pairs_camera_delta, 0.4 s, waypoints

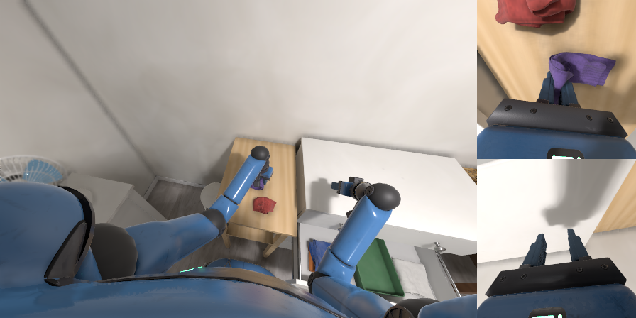R 430 117 669, 12 5 99, -98 -16 13, 44. L 128 114 828, 18 59 79, -86 -29 42, 14. Base. Head 11 52. Camera 1054, 0 -62 -78

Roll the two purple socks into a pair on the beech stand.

R: position x=+0 y=+0 z=+0 | L: position x=-8 y=-8 z=-5 rotation rx=-7.4 ry=+10.4 rz=-9.4 grip=-7 | base forward=+0 left=+0 turn_left=+0.0
